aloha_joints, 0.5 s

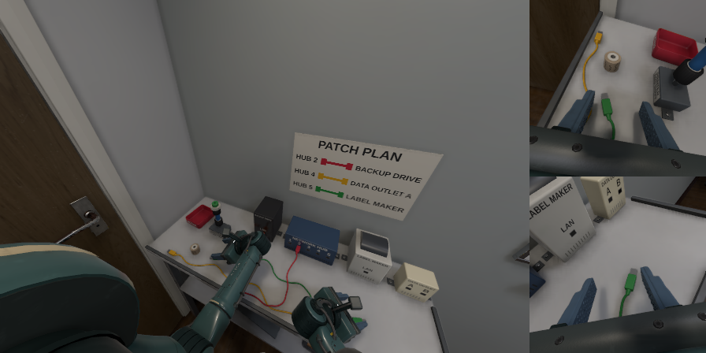R joints 11 4 -55 88 -42 -100 -84, 411 -118 822, 54 -59 -59, -73 -68 1, 63. L joints 11 -4 -2 79 -58 -92 -89, 429 359 823, 0 81 -59, 100 0 0, 63. Torso joints 488. Base. Camera 111 35 1436, 77 33 -55, 39 -92 0
[0.194, -0.072, -0.033, 1.380, -1.005, -1.611, -1.549, 0.57, 0.186, 0.072, -0.952, 1.536, -0.736, -1.741, -1.475, 0.57, 0.488, 0.000, 0.000, 0.000]

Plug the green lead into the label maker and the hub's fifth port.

[0.283, -0.067, 0.006, 1.235, -0.992, -1.696, -1.413, 0.26, 0.215, -0.012, -0.869, 1.397, -0.750, -1.813, -1.367, 0.29, 0.488, 0.000, 0.000, 0.000]
